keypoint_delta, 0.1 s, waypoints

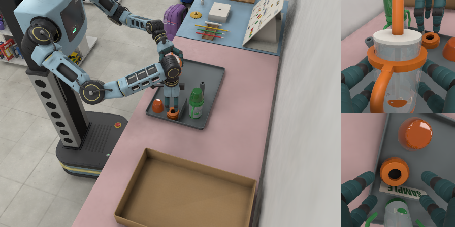R -3 971 865, 2 100 8, 3 -8 100, 59, tips 19 -38 131, 19 38 131, -19 38 131, -19 -38 131. L 10 939 1064, 43 45 -78, -90 25 -35, 51, tips 19 33 131, 19 -35 131, -19 -33 131, -19 32 131. Base. Camera 1060, -1 77 64, 100 1 0

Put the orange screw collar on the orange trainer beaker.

R506514506474494492518506476t500501500i500500500m500500500r500500500 L500500500512496504488504495t500471492i500547479m500546478r500456480 B500500500
